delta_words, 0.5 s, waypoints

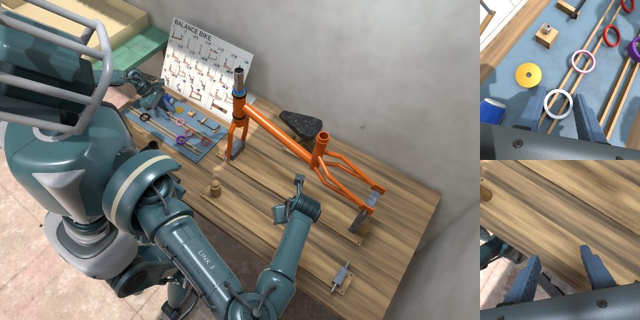R 140 907 436, -5 93 36, 99 0 14, 54. L -302 1076 994, 55 82 -17, -30 0 -96, 37. Base. Camera 1106, 0 82 57, 100 0 0

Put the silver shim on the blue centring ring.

L right 5 up 41 near 2 tipaway 0 close 7 B500500500
